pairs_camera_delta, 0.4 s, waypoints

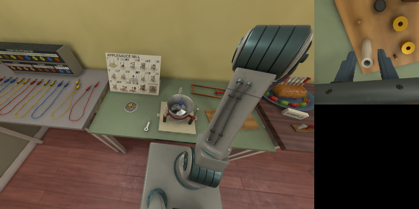R 434 24 689, 0 59 81, -14 80 -58, 36. Base. Camera 651, 0 -59 -81

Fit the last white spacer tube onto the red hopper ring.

position x=+0 y=+1 z=+1 grip=-28 | base forward=+0 left=+0 turn_left=+0.0
